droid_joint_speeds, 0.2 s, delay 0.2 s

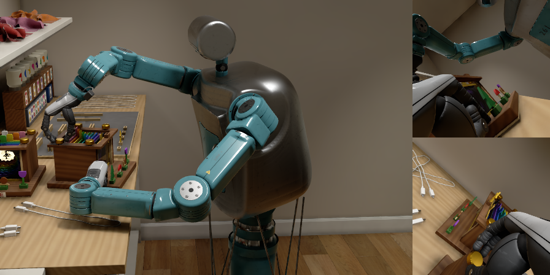R joints 123 5 -94 75 71 -91 87, 623 -5 155, 0 0 -100, 95 -31 0, 23, tips 16 29 123, 24 67 125, 6 67 125. L joints 66 30 -51 69 141 -82 -88, 511 65 28, -24 -73 -63, 20 60 -77, 0, tips 21 -44 81, 17 -50 125, 6 -44 75. Torso joints 179. Base. Camera 705 1598 638, -30 -91 -30, -95 31 1

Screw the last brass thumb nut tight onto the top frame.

[-0.20, 0.38, 0.28, -0.06, 0.67, 0.80, -2.23, 0.72, -0.004, -0.010, 0.003, 0.000, 0.004, 0.005, 0.000, 0.006, 0.003, 0.01, 0.02, 0.01, 0.04, 0.01, 0.01, 0.03, 1.00, 0.000, 0.000, 0.000, 0.000, 0.000, 0.000, 0.000, 0.000, 0.000, -0.010, 0.000, 0.000, 0.00]
